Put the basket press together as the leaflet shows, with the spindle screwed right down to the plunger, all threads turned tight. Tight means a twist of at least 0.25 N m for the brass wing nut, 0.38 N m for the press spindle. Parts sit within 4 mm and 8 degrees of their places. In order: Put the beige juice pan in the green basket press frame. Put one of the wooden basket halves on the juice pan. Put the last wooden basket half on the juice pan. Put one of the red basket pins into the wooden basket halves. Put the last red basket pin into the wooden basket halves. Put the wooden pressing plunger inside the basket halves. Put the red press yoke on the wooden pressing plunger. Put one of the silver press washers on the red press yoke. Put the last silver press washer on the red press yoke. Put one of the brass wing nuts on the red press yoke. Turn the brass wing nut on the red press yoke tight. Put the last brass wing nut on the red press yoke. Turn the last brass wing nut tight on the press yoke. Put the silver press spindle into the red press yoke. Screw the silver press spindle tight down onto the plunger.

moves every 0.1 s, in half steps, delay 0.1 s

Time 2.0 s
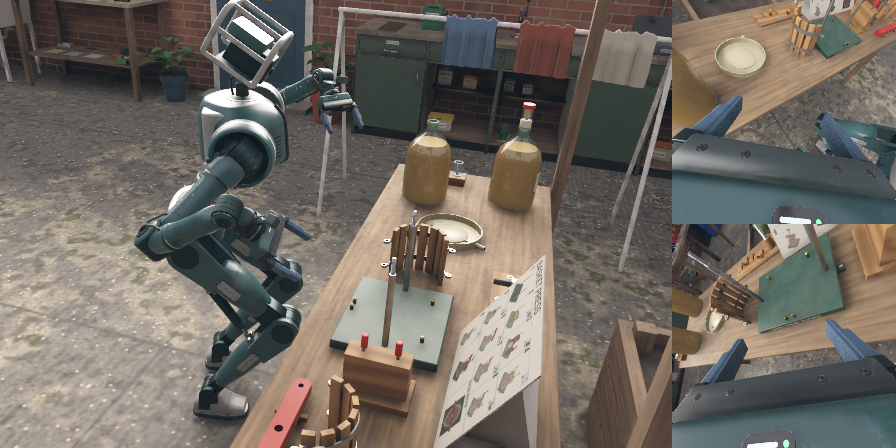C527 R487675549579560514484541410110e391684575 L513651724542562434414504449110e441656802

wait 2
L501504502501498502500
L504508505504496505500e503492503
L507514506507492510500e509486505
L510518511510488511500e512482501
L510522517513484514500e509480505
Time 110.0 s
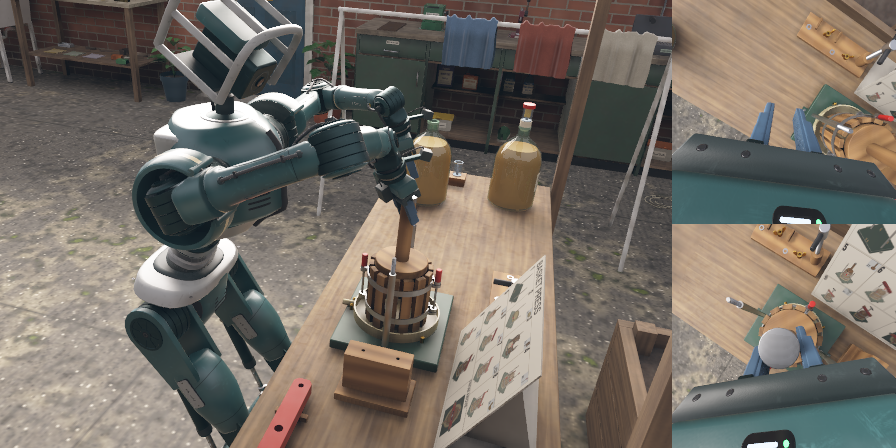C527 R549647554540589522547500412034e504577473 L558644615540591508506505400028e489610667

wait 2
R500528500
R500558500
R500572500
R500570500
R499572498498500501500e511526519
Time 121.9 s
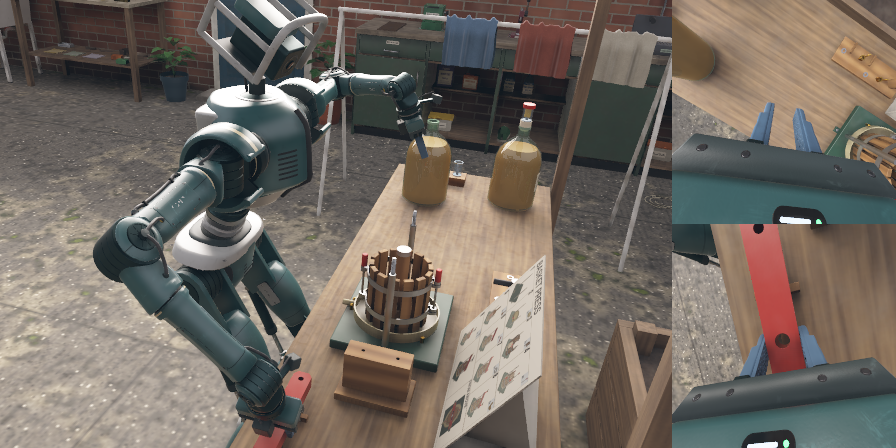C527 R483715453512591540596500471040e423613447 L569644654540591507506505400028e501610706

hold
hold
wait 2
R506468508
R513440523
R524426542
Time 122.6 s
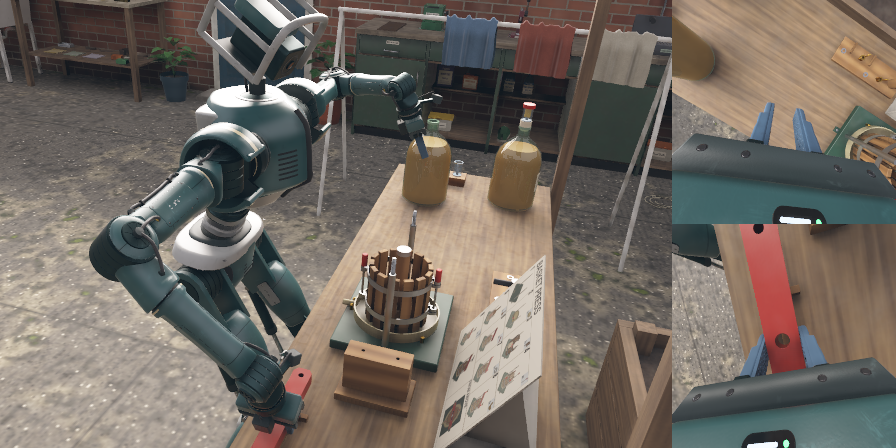C527 R483711454512591540596500471040e420613448 L569644654540591508506506400028e501610706

R532426560
R537432571
R540438576
R541442580
R542444582
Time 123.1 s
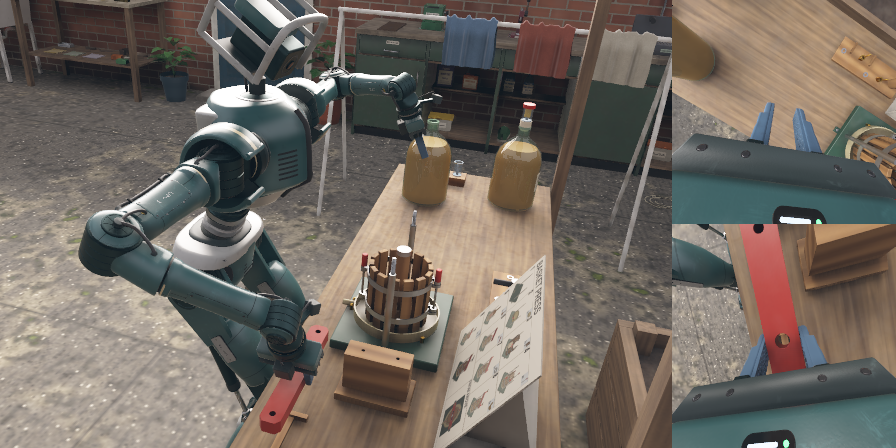C527 R492693470512591539596500471040e416612450 L569644654540591508506506400028e501610706

R542448582
R542450582
R545450583
R544450581
R542450582
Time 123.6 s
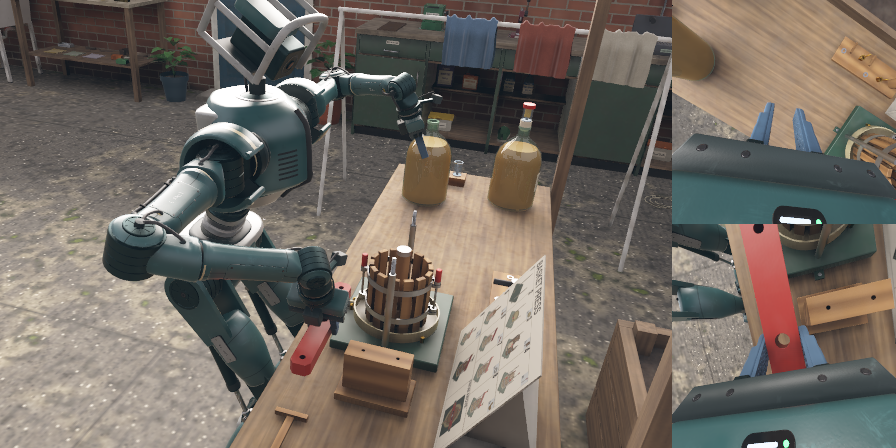C527 R503680493512591539596500471040e428612446 L569644654540591508506506400028e501610706

R541450580503500501500
R542450582e595480496 Le500502500
R545450583e598474501
R542450582e600474511
R542450582e602470521
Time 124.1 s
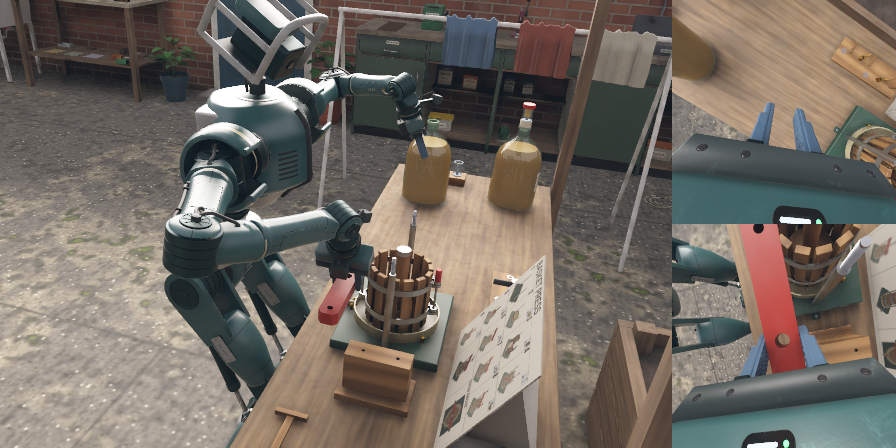C527 R515667515512591540596501471040e452608444 L569644654540591508506505400028e501610706

R543450579
R544450581
R544450581
R544452581
R544454581
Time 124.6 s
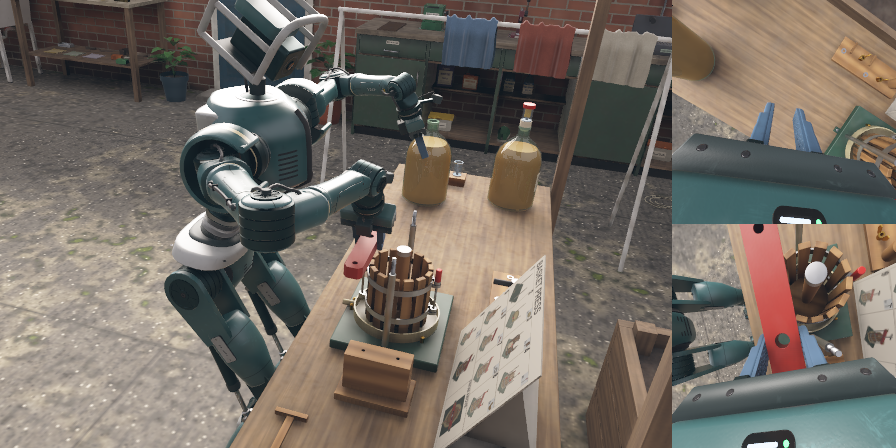C527 R527655538512591540596501471040e480599453 L569644654540591508506505400028e501611706

R546460585499500498500e581464566
R546474585e577472572
R542488582e566486566
R531506556e544500548
R514520526e521510521
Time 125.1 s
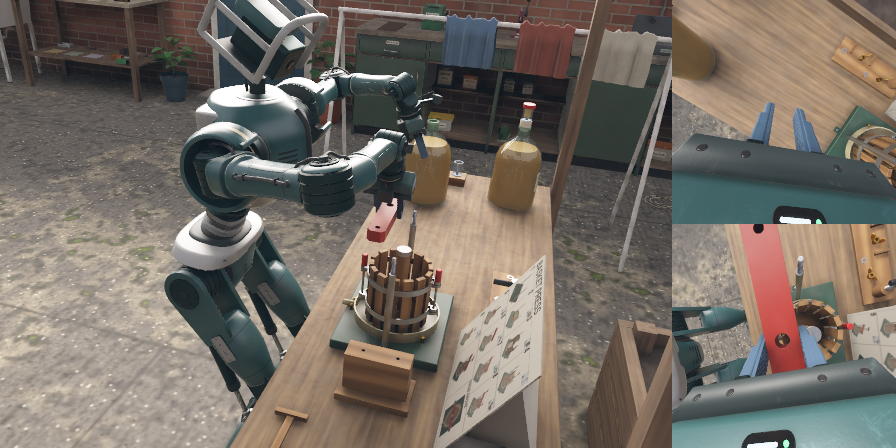C527 R538647561512591539596500471040e502592471 L569644654540591508506505400028e501610706

R504516505e506510504
Re499502498
hold
hold
hold
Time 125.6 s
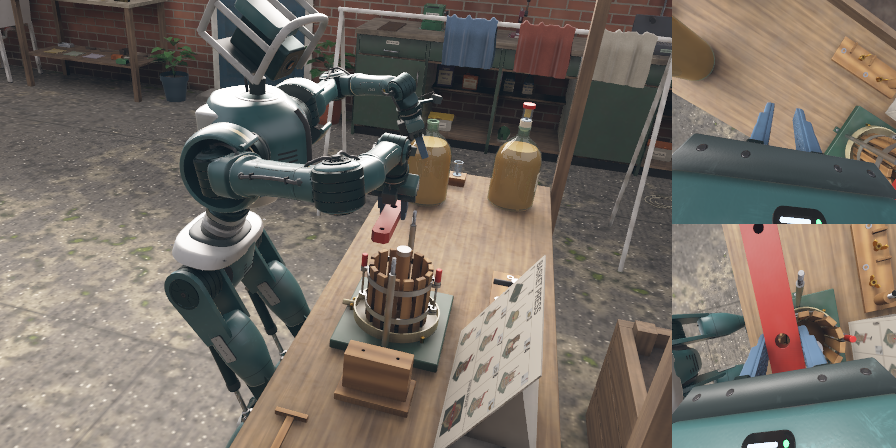C527 R540651565512591540596500471040e505594474 L569644654540591507506505400028e501610706

hold
hold
R516498473502500499500
R529502449
R532502441
R527502454501500497500
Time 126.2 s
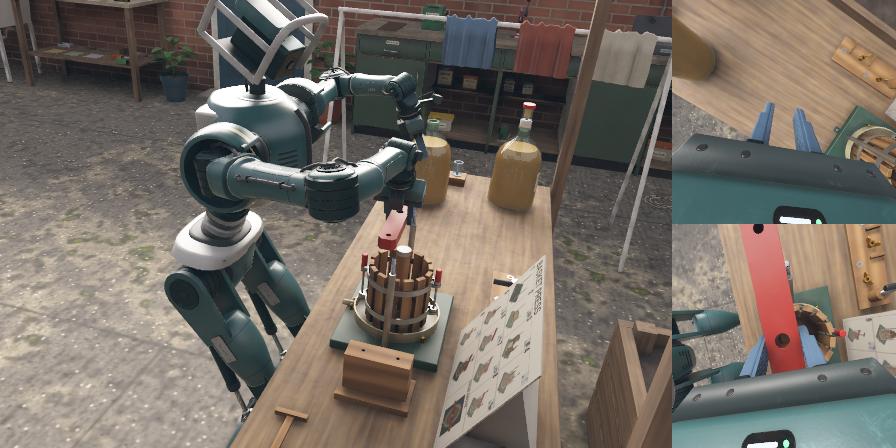C527 R544652558512591541596500471040e502596471 L569644654540591507506505400028e501610706

R516504473
R506508489
R501504497
R500498500
hold
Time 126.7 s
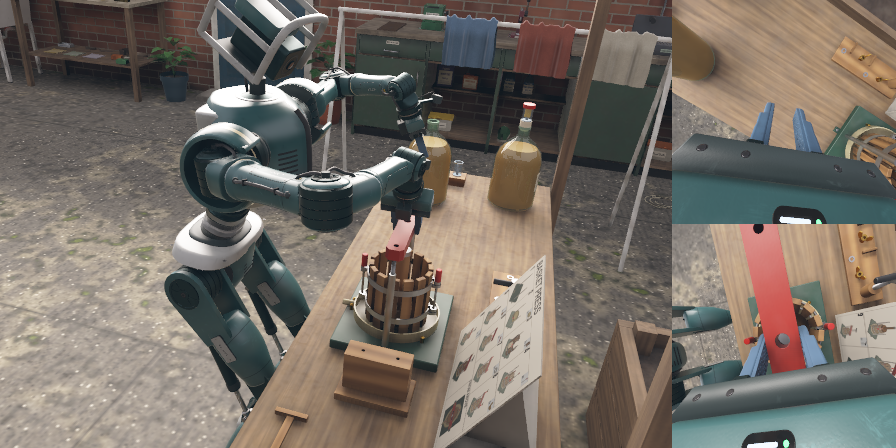C527 R548654553513590541596499471040e500598467 L569644654540591507506505400028e501610706

hold
R498498501
R498502501
R499504498
R499504498
R500506500
R500506500
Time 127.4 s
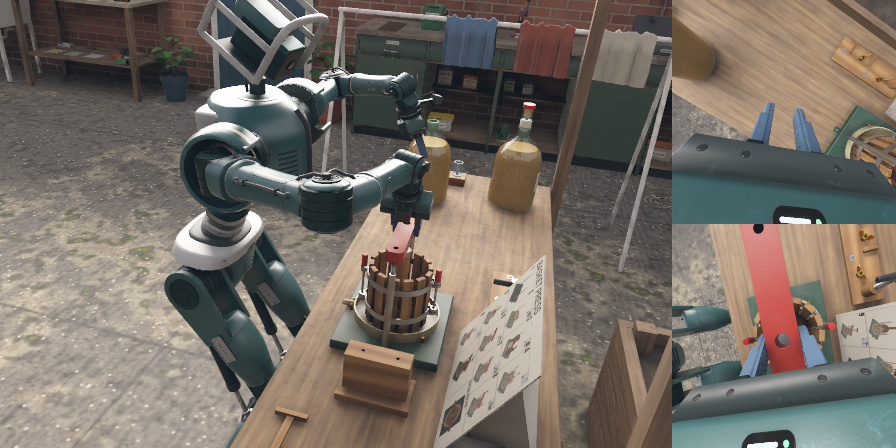C527 R548655553513590541596499471040e500599467 L569644654540591507506505400028e501610706

R500506500
R499506498
hold
R498498501
R498496501
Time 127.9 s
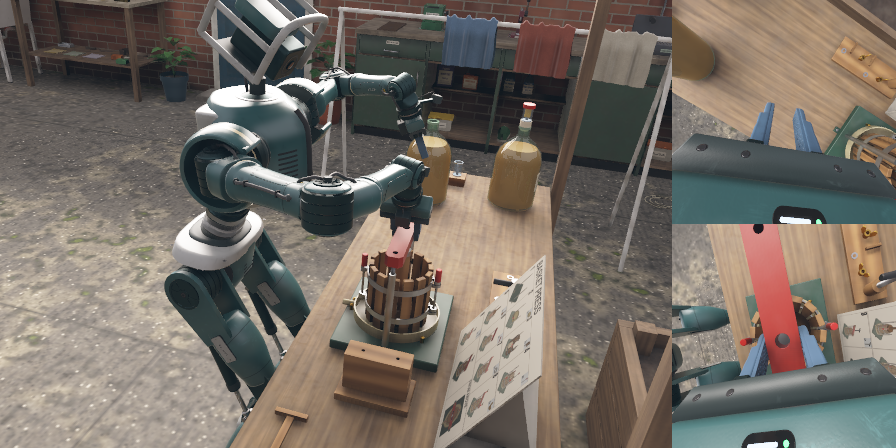C527 R548658553513590541596499471040e500601467 L569644654540591507506505400028e501610706

hold
hold
R500512500e500498500
R500528500
R499528498
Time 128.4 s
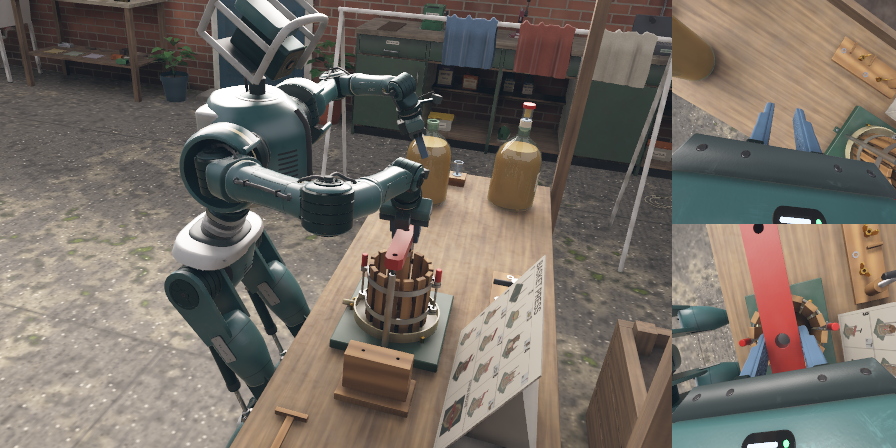C527 R548661553513590541596499471040e500601468 L569644654540591507506505400028e501610706

R499520498
R498510501
R498502501
hold
hold
R500500500500500500520
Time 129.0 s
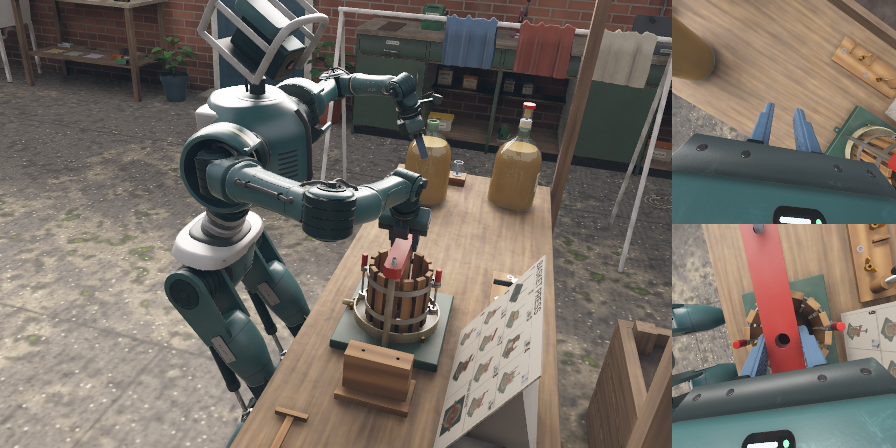C527 R548666553513591541596499471040e501603468 L569644654540591507506505400028e501610706

hold
hold
hold
hold
hold
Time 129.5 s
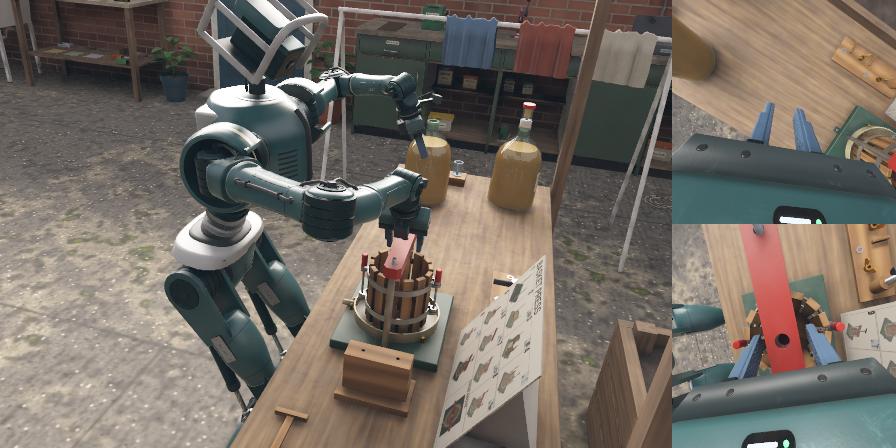C527 R548665553513590541596499471060e501603468 L569644654540591507506505400028e501610706

hold
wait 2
R500468500 L516516477500506500503
R500436496500504500500 L532536454499510498500
R494422478497516497500 L544550438497514499500
R486424456494526496500 L549556429497518499500
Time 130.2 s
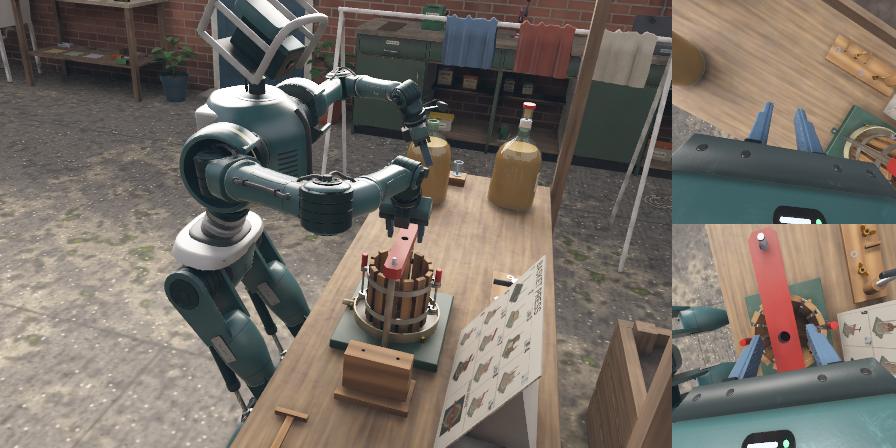C527 R547657552514591540595499469060e500600467 L574649647541591505501505400031e505609704

R476442429493532494500 L551556425499518498500
R467464410491534495500e422472450 L553558425497518499500
R463482400491534495500e413482450 L552558423497518499500
R462490399489534496500 L553558425497518499500
R459494398489534496500 L553558425497518499500
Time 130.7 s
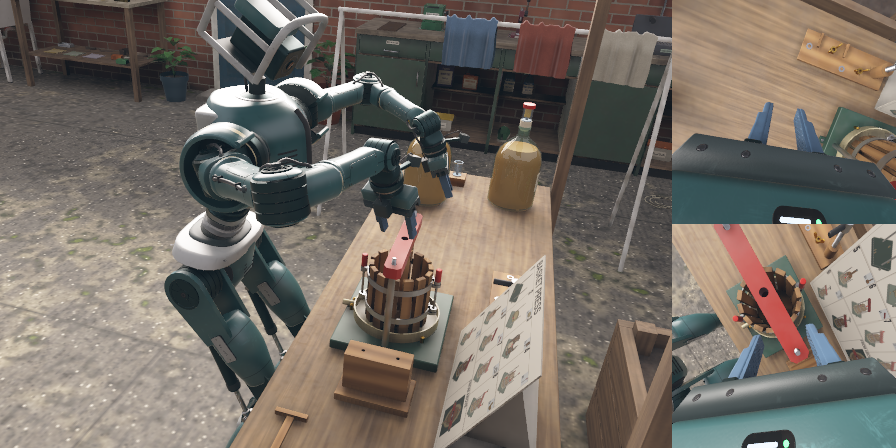C527 R540645530530592526581491442060e482591456 L589665627541591497484504401031e525609694

R459500398490532498500 L551558425497518497500
R459502398488532499500 L551558425497518497500
R459502398488534499500 L553558425497520499500
R459502398489534501500 L553558425497520499500
R458500396489534501500 L552556423499518498500
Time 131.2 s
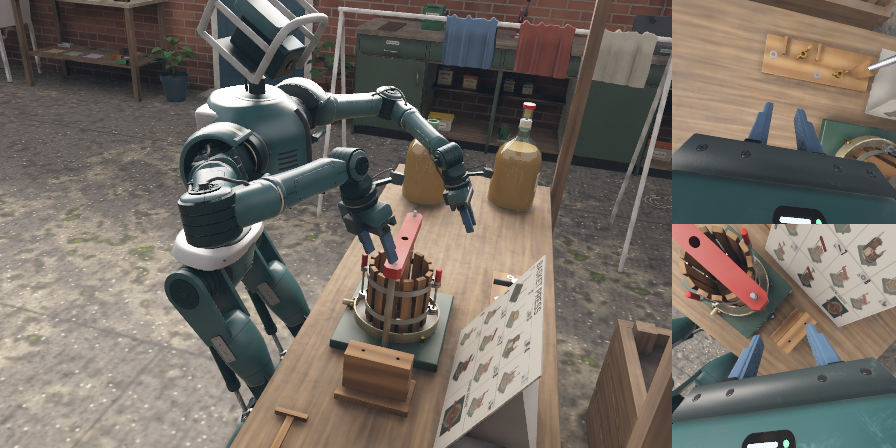C527 R528645502538592507558482420060e457596446 L603681607540591488468502405031e541615677

R458500396489534501500 L552556423499518498500
R458502394487534501500 L553558425497518499500e535526418
R458502396488532503500 L552556427497518497500
R458500396488534503500 L550552428497516497500
R457500397488534503500 L537542443497514499500
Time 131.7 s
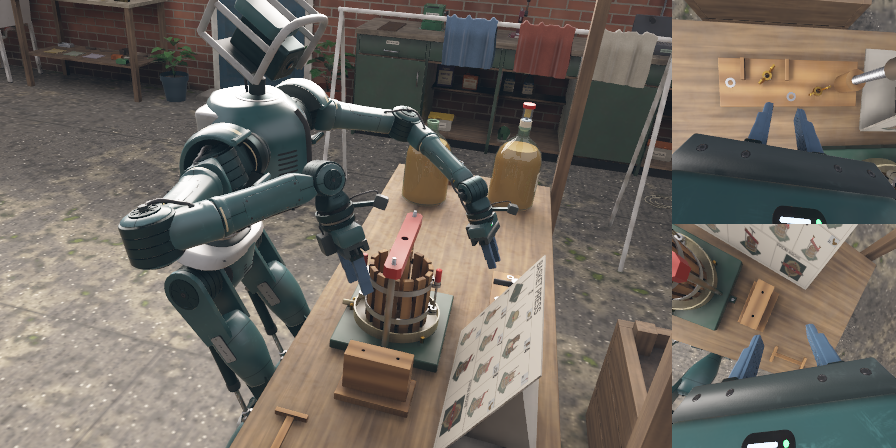C527 R517645473536592486531474408060e434606445 L618697587538590480452501412031e552623655

R456500401488532503500 L526528461497510499500
R467500423493524503500 L514512483
R478500448495516503500
R491500476496508502500
R497500493498504501500
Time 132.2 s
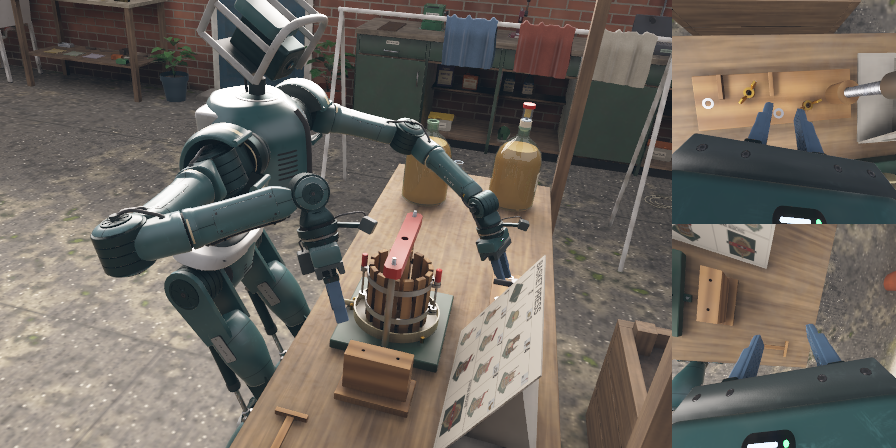C527 R508645453529592472510468406060e422612448 L622702580537590477447500415031e553628644

hold
hold
hold
L503520501
L503540503
L501552502
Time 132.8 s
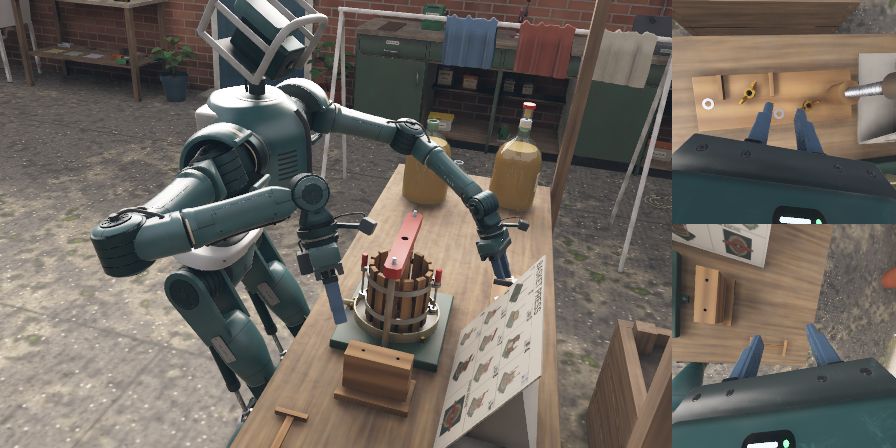C527 R508645453529591472509468406060e422612448 L623704580538590477448500415031e553629643

L501552502
L500540500
L499522498
L500508500
hold
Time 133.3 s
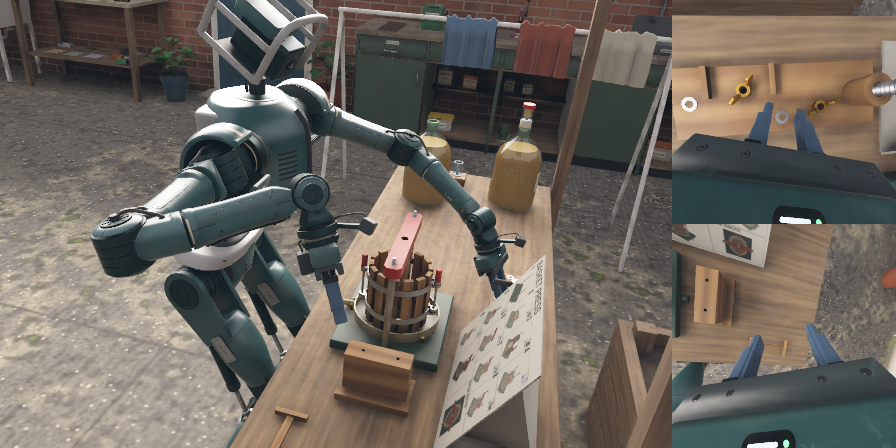C527 R508645453529591472509468406060e422612448 L623715581538590477448500415031e552635639

hold
L500500500
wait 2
L500502500
L498504501
L498508501
L501508502
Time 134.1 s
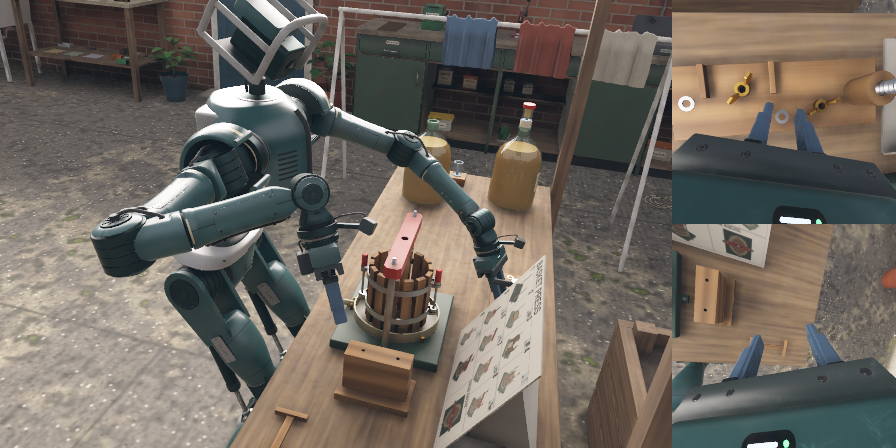C527 R508645453529591472509468406060e422612448 L623716581538590477448500415031e552636639

L500508500
L500508500
L500508500
L500510500
L500500500
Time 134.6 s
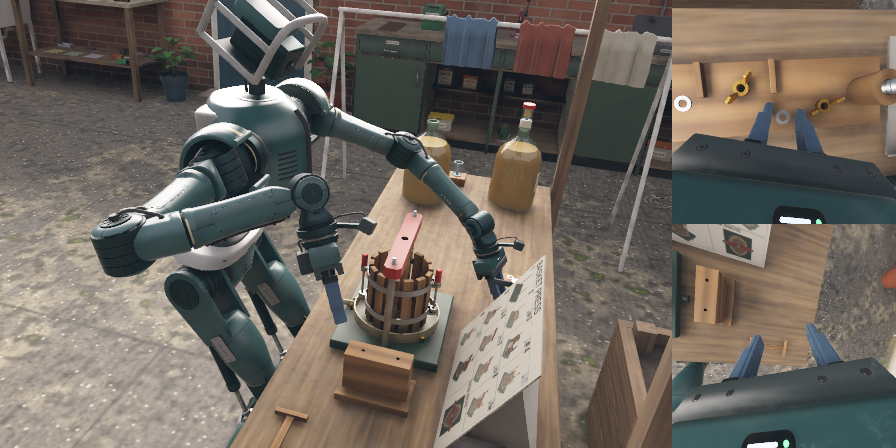C527 R508644453529591472509468406060e422612448 L623718581538590477448500415031e551637638

hold
hold
hold
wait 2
L500500500500500500469
hold
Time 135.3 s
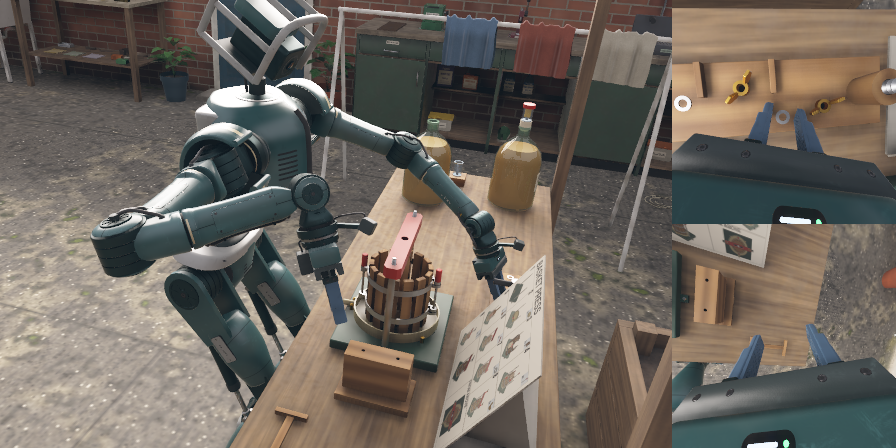C527 R508645453529591472509468406060e422612448 L623718581538590477448500415031e551637638

hold
hold
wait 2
L500492500
L500474500
L500464500
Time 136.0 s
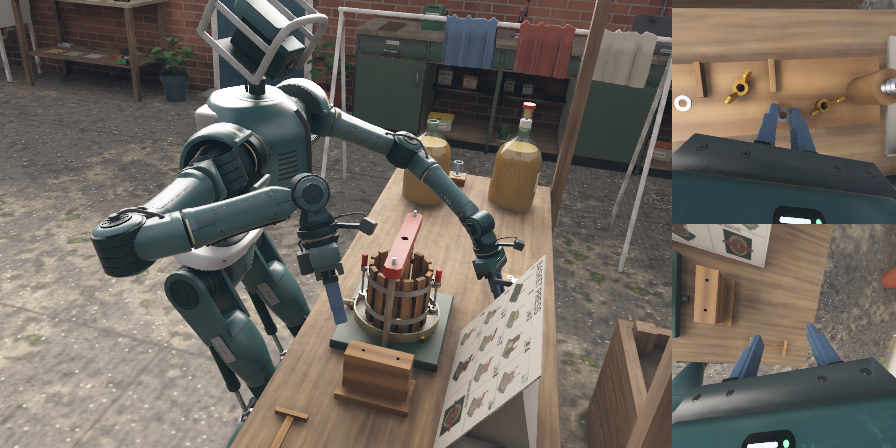C527 R508645453529591472509468406060e422612448 L623717581538590477448500415018e552636639

L500470500
L500482500
hold
hold
hold
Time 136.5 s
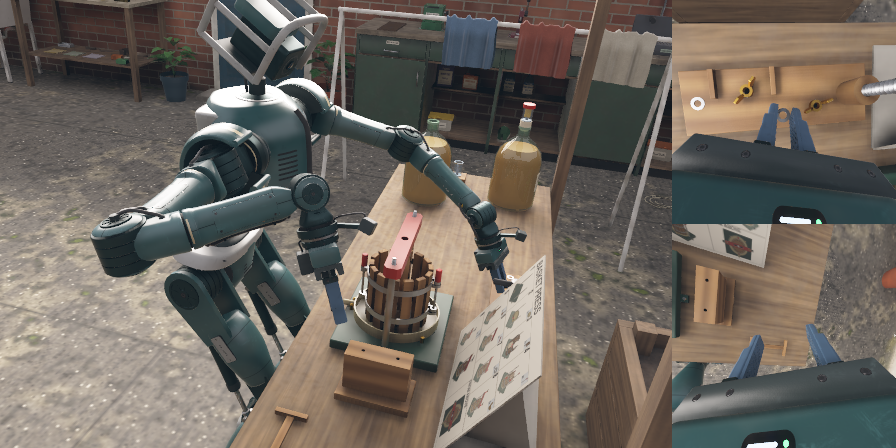C527 R508645453529591472509468406060e422612448 L623711581538590477448500415018e552633641

L496472495500506500500
L490440492500512500500
L475420485500514500500
L460416475501516502500
L449420466501518502500
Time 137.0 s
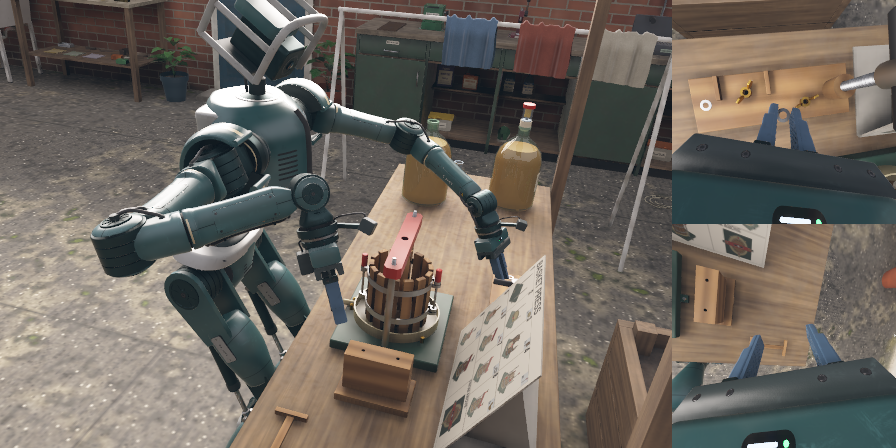C527 R508645453529591472509468406060e422612448 L620700579536590474442500419018e553627646

L439426460501520502500
L433434456500518500500
L430438453500518500500
L426446450501518502500
L424448449499520503500e505468491
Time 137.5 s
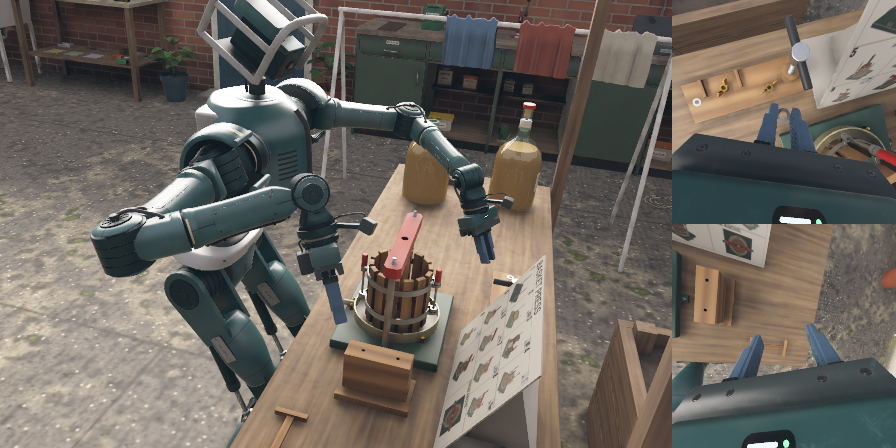C527 R508645453529591472509468406060e422612448 L603680567531590469429501430018e554618650

L422450450498520501500
L422450450500518500500
L424452449500518500500
L423452448501518502500
L422452450501518502500
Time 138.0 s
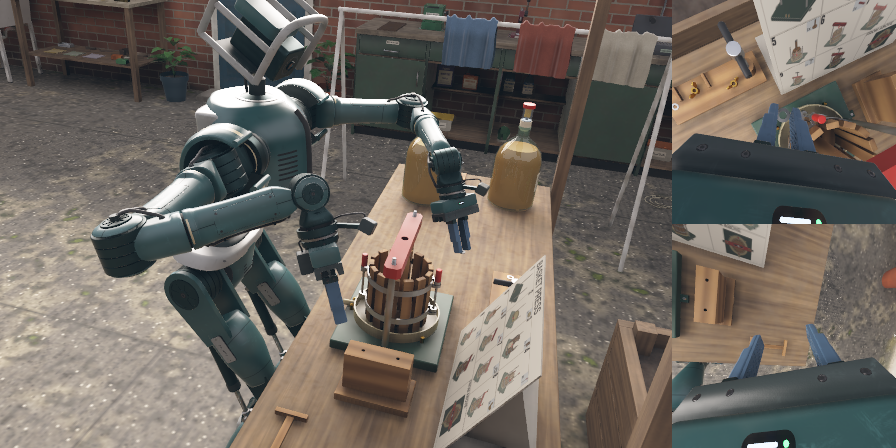C527 R508645453529591472509468406060e422612448 L584667555526590464418500442018e555611646

L422450450500518500500
L422452450500518500500
L421454448500518500500
L421456448500518500500
L421460448500518500500
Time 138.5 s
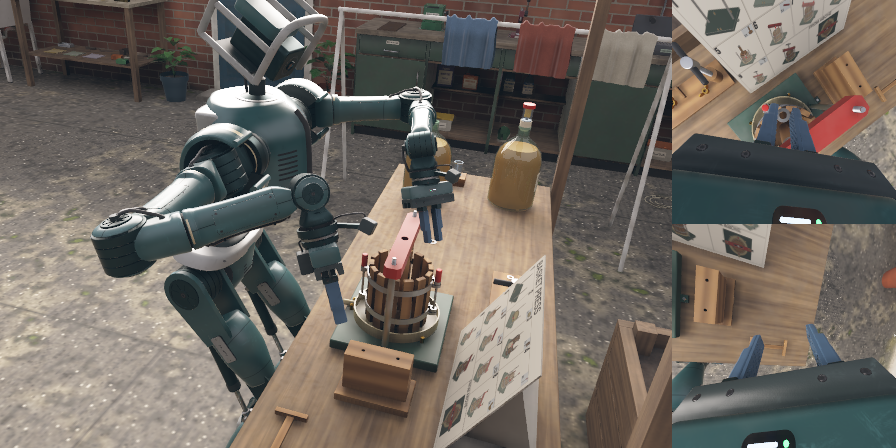C527 R508645453529591472509468406060e422612448 L560653539518590460409500459018e556604635

L418474447498520501500e495476441
L422490450498518501500
L445510466501514502500
L472524482500508500500
L491520495498504501500
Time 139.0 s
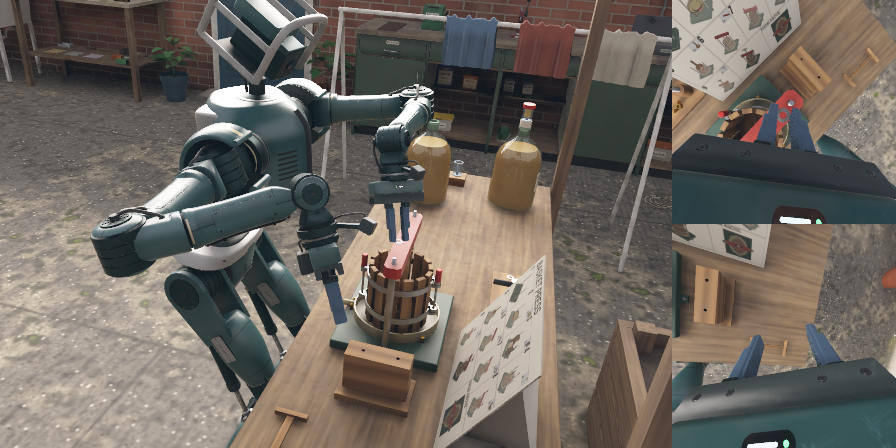C527 R508645453529591472509468406060e422612448 L540648526511590458403500474018e555600621

L497508499
hold
hold
hold
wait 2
L501502484
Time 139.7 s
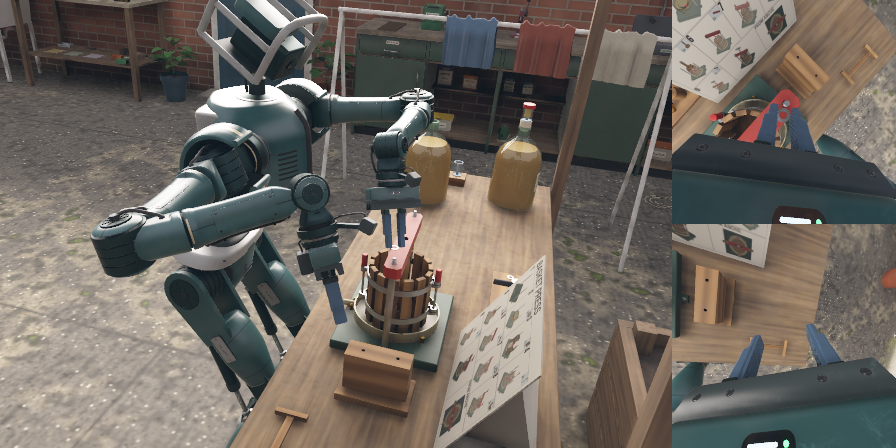C527 R508645453529591472509468406060e422612448 L539650525510590457403500476018e555601620

L502506471
L500510476
L500510491
hold
hold
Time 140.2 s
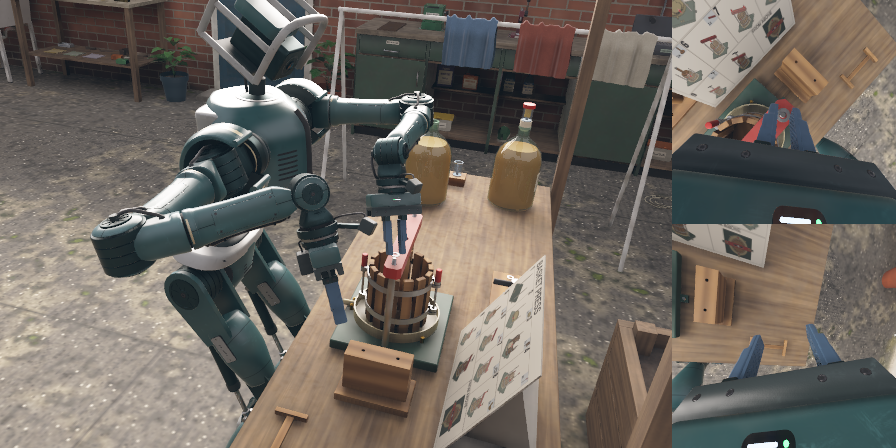C527 R508645453529591472509468406060e422612448 L539652521510590457403500476018e554602616

L499500498
hold
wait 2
L500502500
L500506500
L500510500
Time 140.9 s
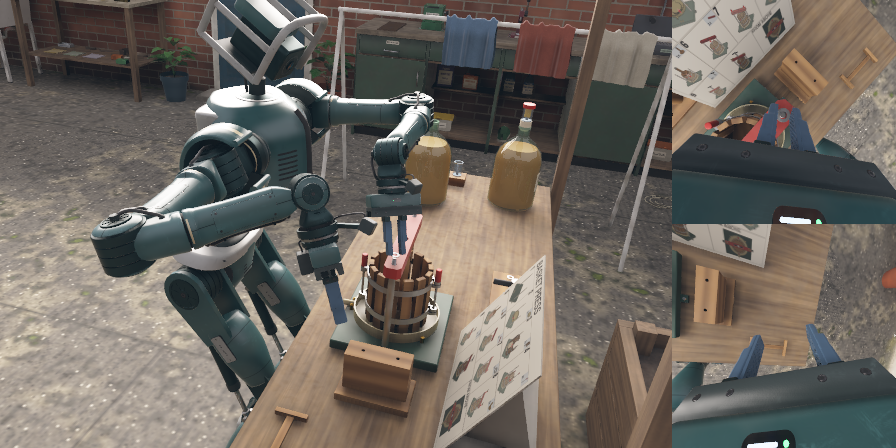C527 R508645453529591472509468406060e422612448 L539652521510590457403500476018e554602616

L500510500
L500510500
L498510501
L500512500
L500510500
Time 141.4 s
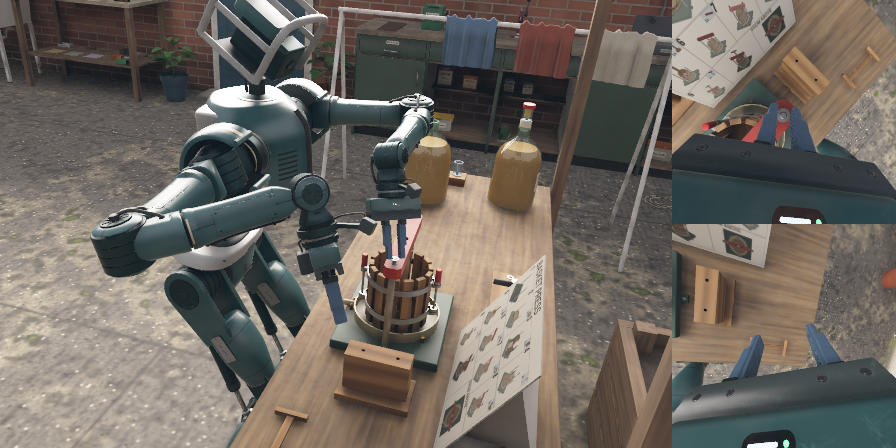C527 R508645453529591472509468406060e422612448 L539655521510590457403499476018e555604616

L500510500
L500510500
L500510500
L500510500
L501510502
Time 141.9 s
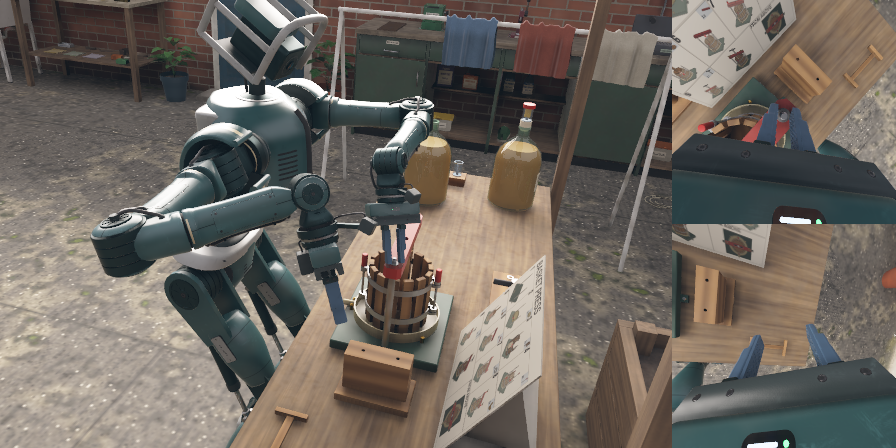C527 R508645453529591472509468406060e422612448 L539658521510590457403500476018e555605616

hold
L500500500
hold
hold
hold
